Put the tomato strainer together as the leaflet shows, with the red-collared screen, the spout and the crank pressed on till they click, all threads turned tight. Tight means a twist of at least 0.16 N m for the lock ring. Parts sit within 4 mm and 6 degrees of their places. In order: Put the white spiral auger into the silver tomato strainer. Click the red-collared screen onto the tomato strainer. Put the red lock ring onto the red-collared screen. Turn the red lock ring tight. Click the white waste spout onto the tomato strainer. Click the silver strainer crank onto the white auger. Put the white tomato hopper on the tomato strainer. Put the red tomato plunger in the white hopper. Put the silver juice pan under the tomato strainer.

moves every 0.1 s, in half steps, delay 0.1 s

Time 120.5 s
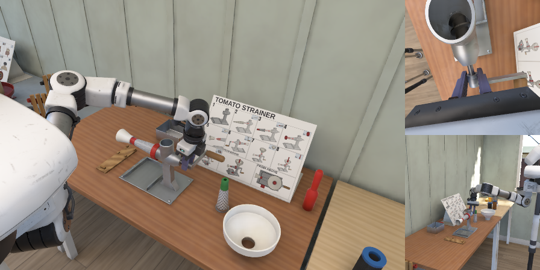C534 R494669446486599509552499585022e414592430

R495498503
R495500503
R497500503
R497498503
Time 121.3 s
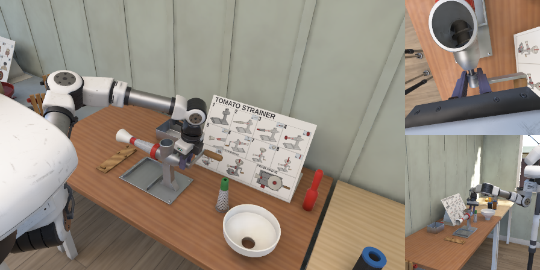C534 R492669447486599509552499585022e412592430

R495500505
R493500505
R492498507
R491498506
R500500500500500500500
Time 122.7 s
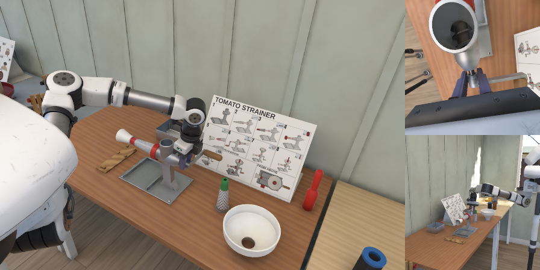C534 R492669447486599509552500585022e412592430

hold
R500498500
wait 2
R502498498
hold
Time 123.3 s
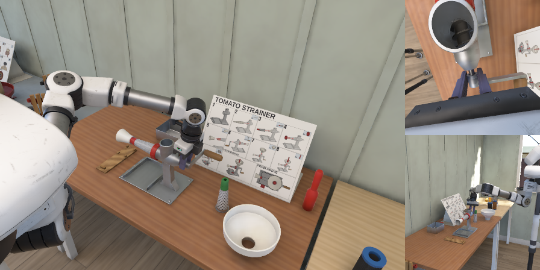C534 R492669447486599509552500585022e412592430

hold
hold
R500500500500500500520
hold
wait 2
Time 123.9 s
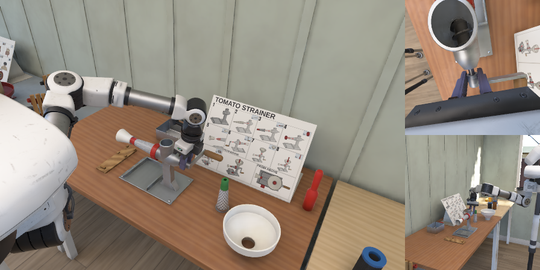C534 R492669447486599509552500585022e412592430

hold
hold
hold
hold
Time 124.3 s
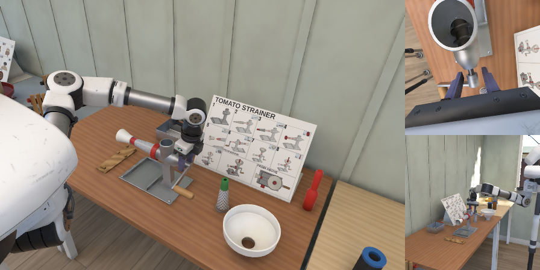C534 R493669447486599509552500585042e412592430

hold
hold
hold
R504480499
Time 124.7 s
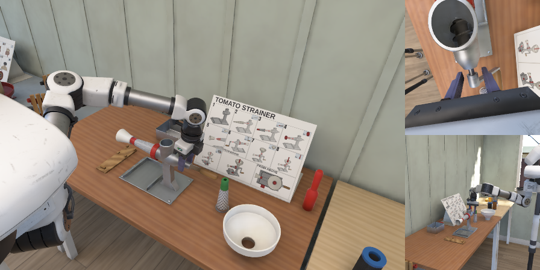C534 R492669447487599509552500585042e412592430

R509460494500500500488
R528448483
R549446472498502500500
R577454457492510498500
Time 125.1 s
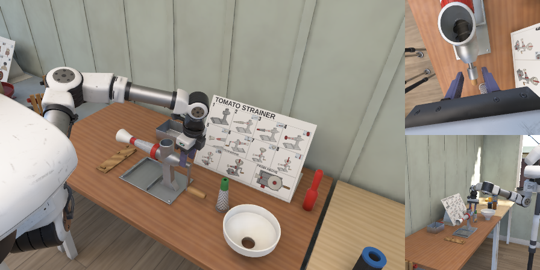C534 R495662445487599509552499585042e414589429

R600464444484516497500
R612478436481520494500
R612490434481520494500
R610508434485516495500
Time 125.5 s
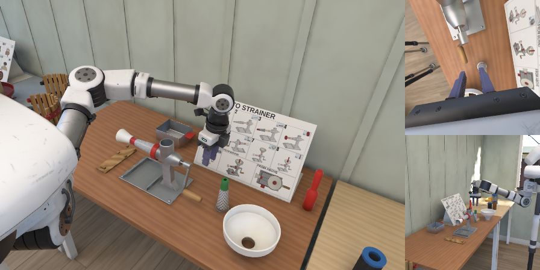C534 R516653433490599500561506579030e431589430

R610524435489512496500
R607534437495508497500e602538483
R605538439
R596532445500500498500
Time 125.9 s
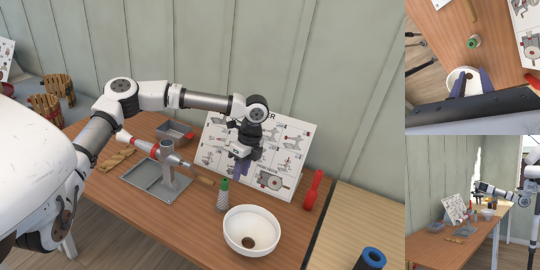C534 R540657419492599492569511572030e454595427

R584520452
R560510466
R539506480
R520502492
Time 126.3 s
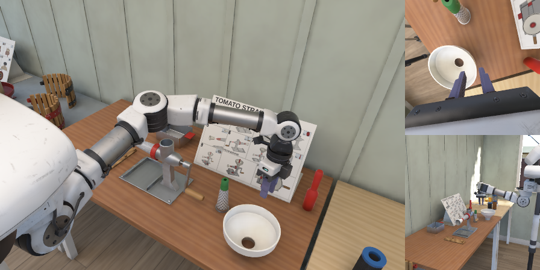C534 R558662408492599492569511571030e472600420

hold
hold
hold
hold
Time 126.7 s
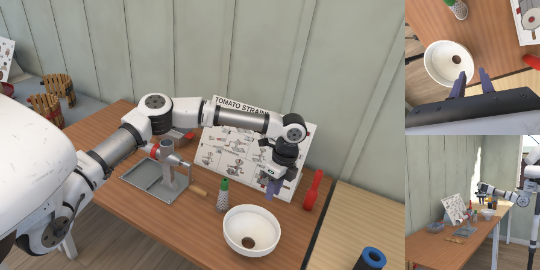C534 R560662407492599492569511572030e474600419

hold
hold
hold
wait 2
R498526498
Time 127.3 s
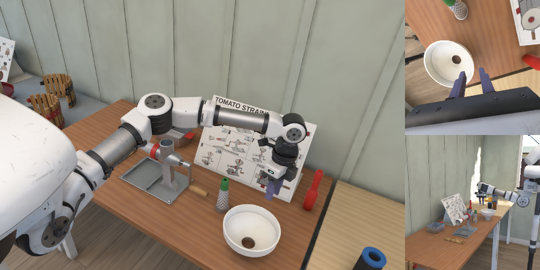C534 R560662407493599492569511572030e474600419

R497552495
R497568493
R497570493
R495564493
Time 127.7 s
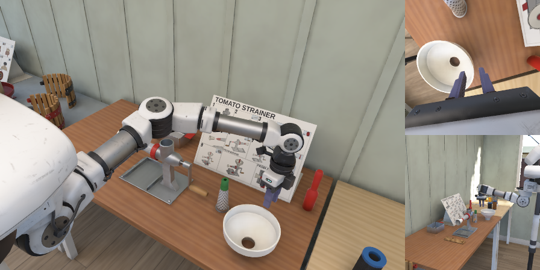C534 R560672406492599492569511572030e474605420

R497550495
R498534498
R498522498
hold
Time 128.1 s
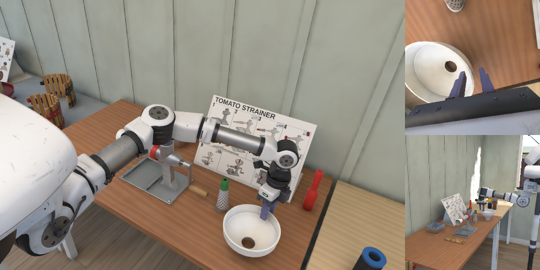C534 R559683405492599492569511572030e474610420

hold
R500500500500500500470
R500500500
hold
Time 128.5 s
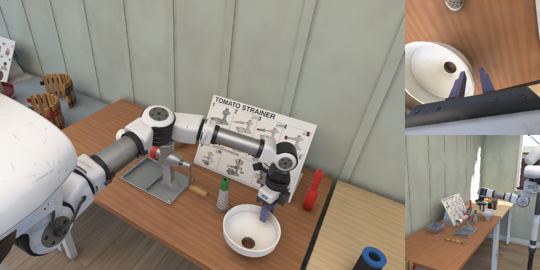C534 R559684405492599492569511572030e474611420

hold
hold
hold
hold
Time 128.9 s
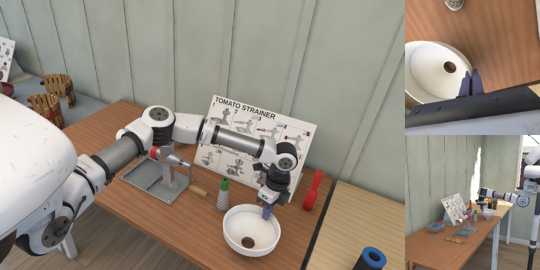C534 R559685405493599492569511572003e474611420

hold
R500478500
R493458503498502500500
R461440512498516500500
R424432523500532500500
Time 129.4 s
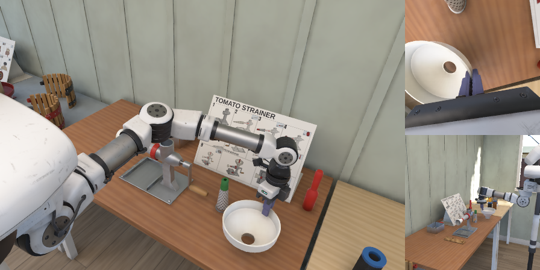C534 R557679405493599492571511570003e473608421

R402430530500540498500
R397430531500544498500
R395430531500546500500e396466527
R395430533500548502500
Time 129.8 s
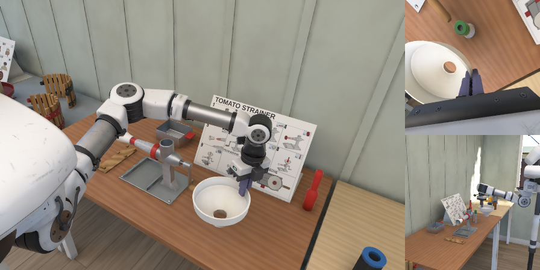C534 R536663412493600496589508545003e454598428

R395432533500548502500
R397432533500550500500
R397432533500552500500
R396434535500552502500
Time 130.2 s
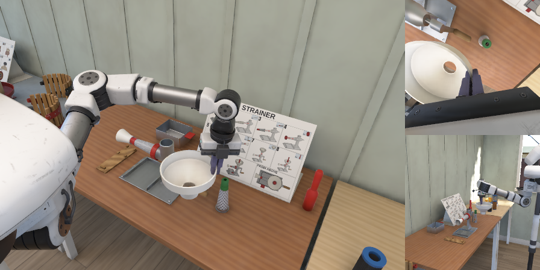C534 R514649419493600500599507510003e431591431

R398434536499554504500
R400436536499554504500e409496487
R402436536501556504500e412502483
R404438537501556504500
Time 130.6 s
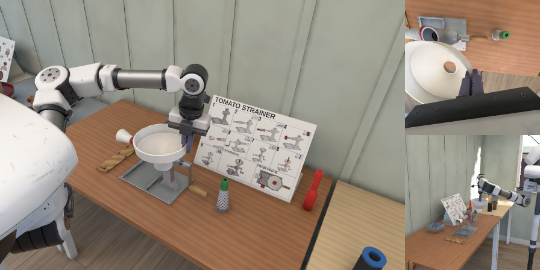C534 R492635427492600503595509470003e409588428

R411444532499550504500
R422452528499542504500e434476465
R442466522499530504500e450470467
R462476514502518502500
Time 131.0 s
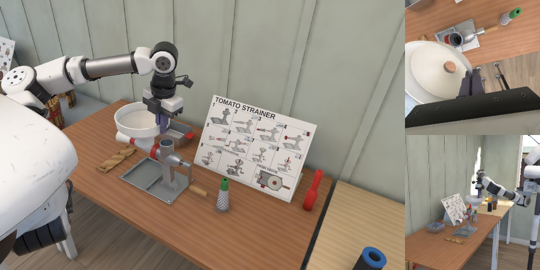C534 R474623434492599507578511439003e392587423

R482488508502508502500
hold
hold
hold
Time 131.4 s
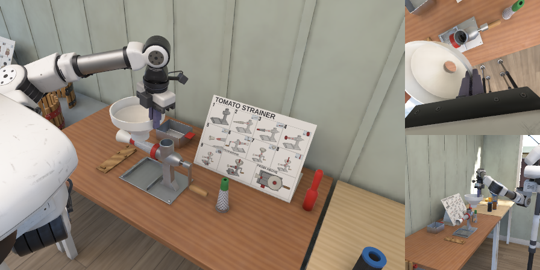C534 R470621435491599508575512435003e388585420

hold
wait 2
R517502508
R538504514
R555506520500502498500
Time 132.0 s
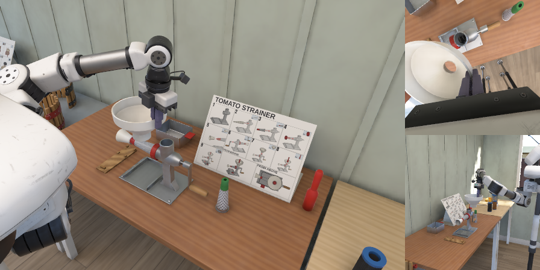C534 R472621436491599508575512435003e389585421

R561510523
R557512522
R549514519
R540516515
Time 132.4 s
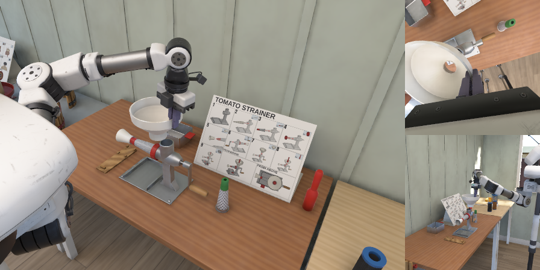C534 R485624441492599507574511434003e401585425

R529518510
R515518505
R507516504
R502512500
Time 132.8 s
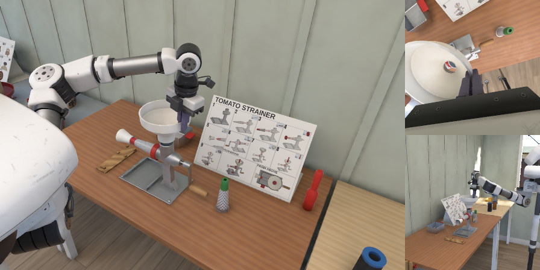C534 R491628443492599508574511434003e406586427

R500508500
R500504500
hold
hold
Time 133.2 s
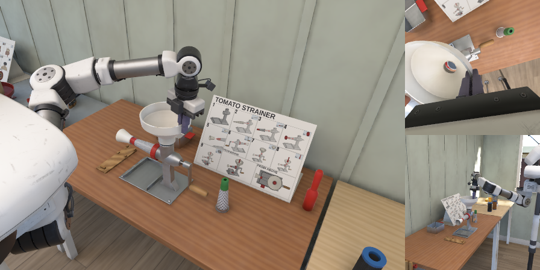C534 R491630443492599508574511434003e406587427

hold
R500502500
R500508500
R500510500
R500510500
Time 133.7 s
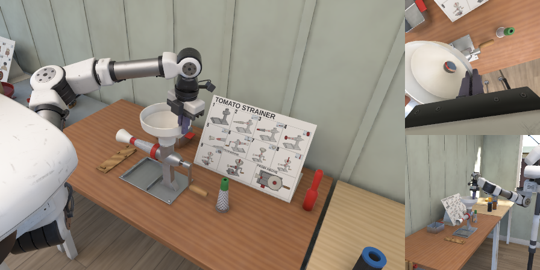C534 R491631443492599508574511434003e406588428

R500510500
R498510500
R498510500
R500510500
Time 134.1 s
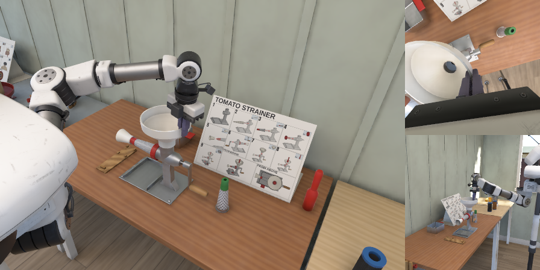C534 R491633443492599508574511434003e406589428

R500512500
R500512500
R500510500
R500508500
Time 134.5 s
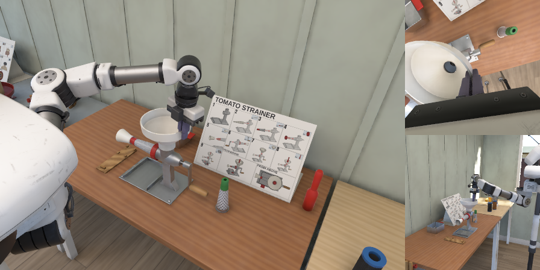C534 R491636443492599508574511434003e406590428

R500510500
R500510500
R500512500
R500500500500500500500
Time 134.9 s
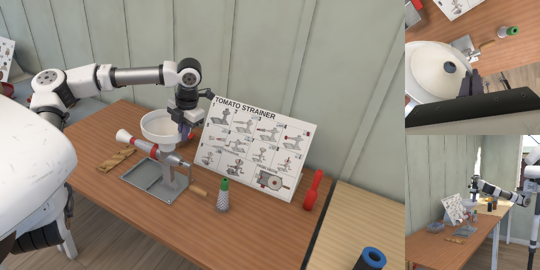C534 R491637443492599509574512434003e406590428

hold
hold
hold
hold
R500500500500500500523
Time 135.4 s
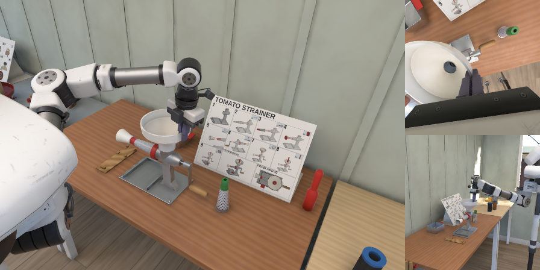C534 R491637443492599508574512434003e406590428

hold
hold
hold
hold
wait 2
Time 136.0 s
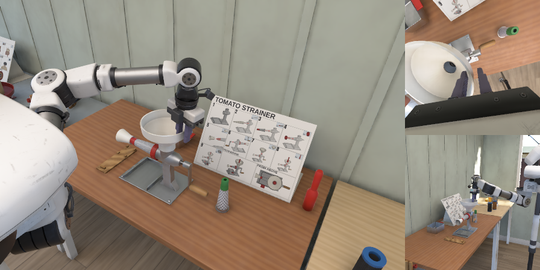C534 R491637443492599508574511434023e406590428

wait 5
R500500502
hold
hold
R500482498
R505462495500500500526
R516448493
